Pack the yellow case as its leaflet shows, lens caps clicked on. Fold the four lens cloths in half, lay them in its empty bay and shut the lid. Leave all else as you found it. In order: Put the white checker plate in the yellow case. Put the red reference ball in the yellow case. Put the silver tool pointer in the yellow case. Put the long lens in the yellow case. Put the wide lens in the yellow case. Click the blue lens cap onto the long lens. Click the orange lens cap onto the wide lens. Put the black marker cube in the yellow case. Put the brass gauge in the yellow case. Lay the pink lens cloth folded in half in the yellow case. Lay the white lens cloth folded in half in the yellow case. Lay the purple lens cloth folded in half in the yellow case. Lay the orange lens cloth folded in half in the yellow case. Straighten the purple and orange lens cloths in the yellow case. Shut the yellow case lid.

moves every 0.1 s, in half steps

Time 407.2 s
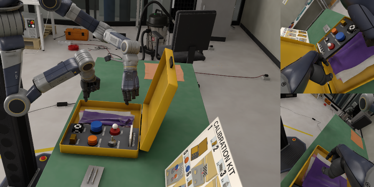C530 R446665520497599488505512599016t515525624i515568626m507544574r490540566l479539559e388647474 L492665517509599514504486599016t515475624i515432625m507456575r491460566l479461560e454615606

R504488583511500491500t500496500i500503500 L504488586487502499500t500503500e458522573
R507492580511500491500i500503500 L505490585487502499500t500504500i500496500e455522565
R509494580511500491500t500496500i500504500 L509494583487500499500i500497500e455518556
R514494579510500490500 L512496583490500499500t500504500i499496500
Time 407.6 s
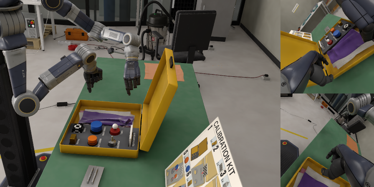C530 R448663541504600495506504600023t515521624i515573626m507544574r490540566l479539559e397645471 L494663538511599502505498600023t515479624i515427625m507456575r491460566l479461560e444620621

R516498579t500497500i500503500 L516498582494502500500
R519502579504500498500t501497500i500503500 L522500579t500504500i500496500
R525502579506500500500t501496500i500503500 L525502579
R528504578i500503500 L528502578t500504500i500497500
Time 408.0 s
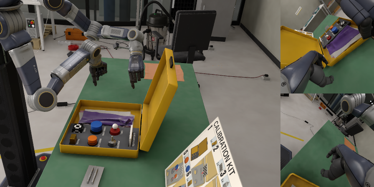C530 R451663556506600498505502600027t515518624i515576626m507544574r490540566l479539559e413641473 L499663554511599499506500600028t515483624i515423625m506456575r491460566l479461560e438621628

R526504577504500498500t500497500i500503500 L528502578500498500500i500498500e494486524
R526504577t500497500i500503500 L526502577t500503500i500497500e498484523
R526504577504502498500t500497500i500503500 L526504577500500500500e500486517
R526502574t500497500i500503500 L526504574t500503500i500497500e505486513
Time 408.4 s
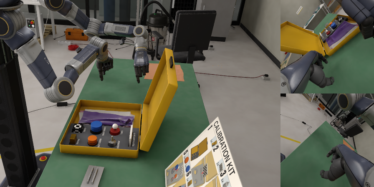C530 R457664574506600500505500600033t515514624i515580626m507544574r490540566l479539559e427634482 L505664571510599498506501600034t515487624i515420625m506456575r491460566l479461560e437619633

R525502567504500498500 L523502569
R521502556t500498500 L520500557
R514502538503500497500i500501500 L512500539
R509500522 L506500522500500500500
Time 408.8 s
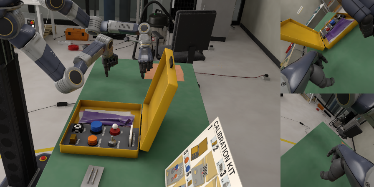C530 R463664588506600501505498600037t515511624i515582626m507544574r490540566l479539559e434629491 L511664586510599498506501600037t514489624i515418625m506456575r491460566l479461560e437616635

R503500508
hold
L499498499
L499498499
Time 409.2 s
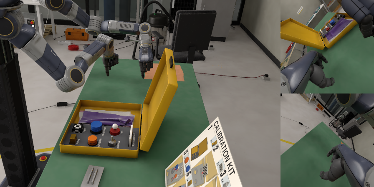C530 R463664590507600502506498600037t515511624i515583626m507544574r490540566l479539559e434629492 L511665588510599498506502600037t514489624i515418625m506456575r491460566l479461560e438616635

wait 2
L497498497
R498500496 L497498494
hold
L497498497
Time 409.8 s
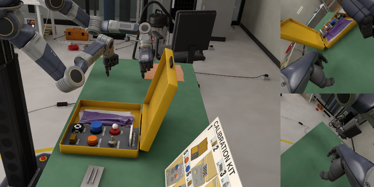C530 R464665590507600502506498600037t515511624i515583626m507544574r490540566l479539559e434629492 L511665587510599498506501600037t514489624i515417625m506456575r491460566l479461560e438616635

hold
hold
B501502500
B506508500
R499498499 B512516500
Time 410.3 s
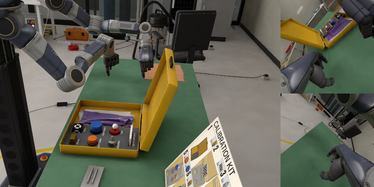C530 R465664592508600502506497600037t515511624i515583626m507544574r490540566l479539559e435629493 L512664589511599498506501600037t514489624i515417625m506456575r491460566l479461560e439616636

B518525500
B524533499
B529540499
B533545499
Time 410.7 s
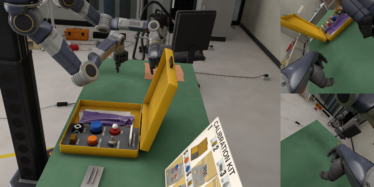C530 R476664604507600502506497600037t515511624i515583626m507544574r490540566l479539559e446629506 L524664601510599498506501600037t514489624i515417625m506456575r491460566l479461560e451616649

B536549499
B538551499
B539552500
B538552500
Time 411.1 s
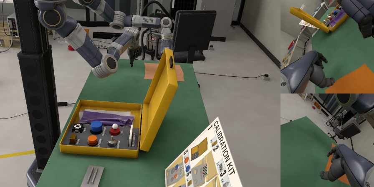C530 R495665625507600502506498600037t515511624i515583626m507544574r490540566l479539559e465629527 L543665622510599498506501600037t514489624i515417625m506456575r491460566l479461560e469616669

B537551499
B535548499
B532544499
B528538499
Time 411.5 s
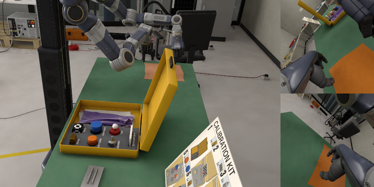C530 R515665646507600502506498600037t515511624i515583626m507544574r490540566l479539559e482629546 L562665643510599498506502600037t514489624i515417625m506456575r491460566l479461560e487616689

B523530500
B517523500
B510515500
B504506500
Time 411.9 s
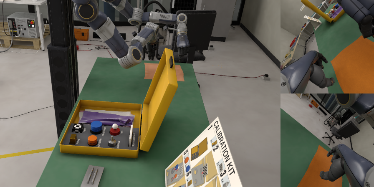C530 R522665655507600502506498600037t515511624i515583626m507544574r490540566l479539559e491629556 L570665651510599498506502600037t514489624i515417625m506456575r491460566l479461560e496616699

hold
hold
hold
hold
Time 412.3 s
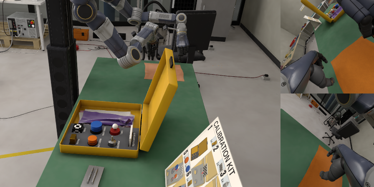C530 R521664654507600502506498600037t515511624i515583626m507544574r490540566l479539559e491629556 L569664651510599498506501600037t514489624i515417625m506456575r491460566l479461560e496616699

hold
hold
hold
hold
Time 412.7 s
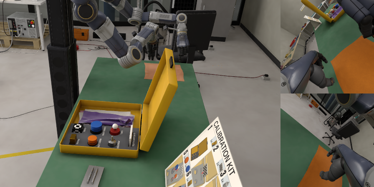C530 R522664654507600502506498600037t515511624i515583626m507544574r490540566l479539559e491629556 L569664651510599498506502600037t514489624i515417625m506456575r491460566l479461560e496616699

hold
R500504500 L499504501
R502512504 L500512506
R502524507 L503522508
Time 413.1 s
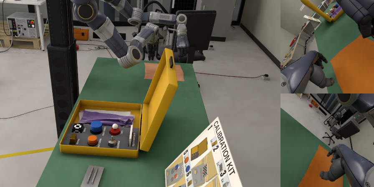C530 R522666655507600502506498600037t515511624i515583626m507544574r490540566l479539559e491629557 L570666652510599498506501600037t514489624i515417625m506456575r491460566l479461560e496616699

R502534510 L505532513
R505544513 L505542515
R505550513 L503548517
R503552508i500499500 L503552514
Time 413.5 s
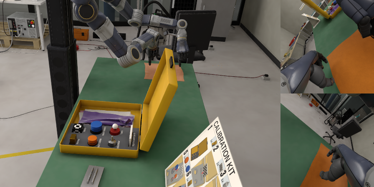C530 R523675658507600502506498600037t515511624i515583626m507544574r490540566l479539559e490630559 L571675655510599498506502600037t514489624i515417625m506456575r491460566l479461560e497618696

R502552504 L502552507
R500548500 L499548501
R499540499 L497540500
R499528499 L497528500501498499500
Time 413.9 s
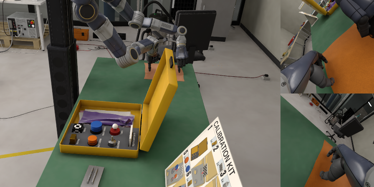C530 R524687658507600502506498600037t515511624i515582626m507544574r490540566l479539559e488631561 L572687657510599498506502600037t514489624i515417625m506456575r491460566l479461560e498620693

R499516499 L499516499
R496510499 L497510497
R496506499 L497508497
R497504497 L499506499
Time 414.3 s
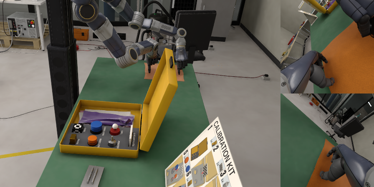C530 R524689658507600502506498600037t515511624i515582626m507544574r490540566l479539559e488631562 L571689657510599498506501600037t514489624i515417625m506456575r491460566l479461560e498621691

R499504499 L499504499
R499504499
L497500497
R499500499500498500500t500501500
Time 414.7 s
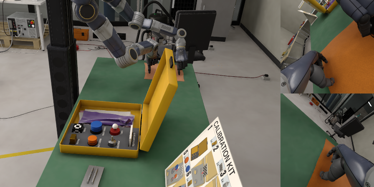C530 R524690658507600502506498600038t515510624i515582626m507544574r490540566l479539559e487631562 L572690657511599498506501600037t514489624i515417625m506456575r491460566l479461560e498621691

Lt501500500
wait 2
Rt499503500i500498500 L497500500t501496500i500503500m500500499
R497502497t500509499i501492499m500500499r500500499l500500499 L497500500501500501500t501491500i501508500m500500498r499500498l500499498
Rt499503500i500497500m499500500r500501500l500499500 Lt501495500i501504500m500500499r499500500l500499500
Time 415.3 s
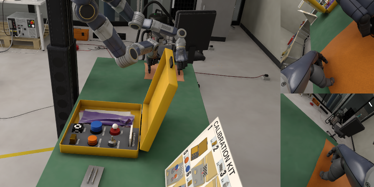C530 R524690658507600502506498600035t515511624i515579625m507544574r490540566l479539559e488631562 L572690657510599499506501600033t515486624i515421625m506456574r490460566l479461559e498621691

Rt500514499i501489499m500500498r500500499l500500499 Lt501486498i501513498m500500498r500500498l500500498
Rt500502500i500503500m500500501r500500501l500500501 Lt501482497i501518497m500500497r500500497l500500497
Ri499500500 Lt500503501i499497501m500500501r500500501l500500501
Rt500502500i499505500 Ll500500502
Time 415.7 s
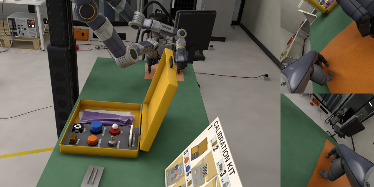C530 R524690658507600502506498600032t515513624i515576625m506544574r490540566l479539559e488631562 L572691657510600499506501600013t516473623i516434624m507456571r490460563l479461557e498621691

Ri500501500 Lr500500502l500500502
Rt500504500 Lt500508500i500493500r500500501
Rt500505500 Lt500507500i500496499
R499498499500500500500 L499498499
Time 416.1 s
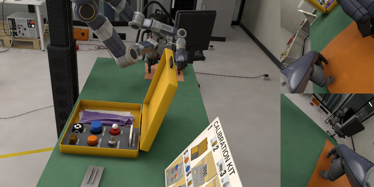C530 R524690658507600502506498600032t515514624i515577625m506544574r490540566l478539560e488631562 L572690657510600499506501600030t515484624i515422625m507456574r490460566l478461559e498621691

Li500497500
Rt500504500 Li500501500
Rt500501500 Li500502500
Lt499500500
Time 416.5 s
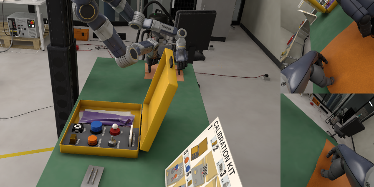C530 R524690658507600501506498600028t515517624i515577625m506544574r490540566l478539560e488631562 L572690657510600499506500600033t515487624i515421625m507456574r490460566l478461559e498621691

Rt500499500 Lt500499500
Rt500501500i500499500 Lt500498500
R497502500t500506500i500495500m500500499r500500499l500500499 L497500497t500498500
Rt500503500i500497500m500499500r500500499l501500500 L496500499499500499500t500498500
Rt501509499i501493499m500500499l501500499 Lt500497500
Rt501501500i499500500l501500500 Li500501500
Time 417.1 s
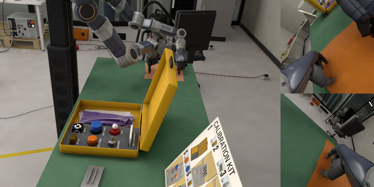C530 R524690658507600501506498600026t514518624i516573625m506543574r490540565l479539559e488631562 L571690657510599498506501600032t514486624i515422625m507456574r490460566l478461559e498621691

Rt501506499i500496500
Rt500501500i499502501m500500501r500500501l500500501 Lt501496500
Rt501502500
hold
Rt501503500i500501500
Lt502496499
Lt502495499
Rt501504500
hold
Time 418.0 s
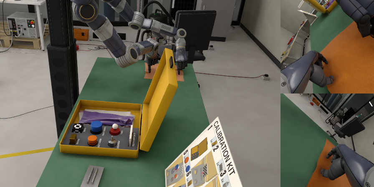C530 R524690658507600501506498600025t515518625i515574626m506544574r490540566l479539560e488631562 L571690657510599498506501600028t515482624i515422625m507456574r490460566l478461559e498621691

Rt501504500 Lt501498500
hold
Rt501505500 Lt501499501
Lt501500501
Rt501505499 L499500499
hold
Lt500501500
hold
hold
hold
Lt500502500
hold
hold
Lt499502500
hold
Lt499503500
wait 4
Lt499503500
hold
hold
Rt501503500
Lt499504501
hold
hold
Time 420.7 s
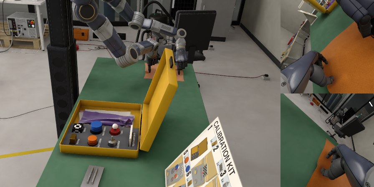C530 R524690658507600501506498600024t515520624i515574626m506544574r490540566l479539560e488631562 L571690656510599498506501600029t515484625i515422625m507456574r490460566l478461559e498621691

hold
hold
hold
Lt499504500
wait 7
Ri500498500 Lt499497500i500504501
Lt500495500
Lt500499500i500501500
Rt501504500 Lt500487498i501511498m500500499r500500499l501500499
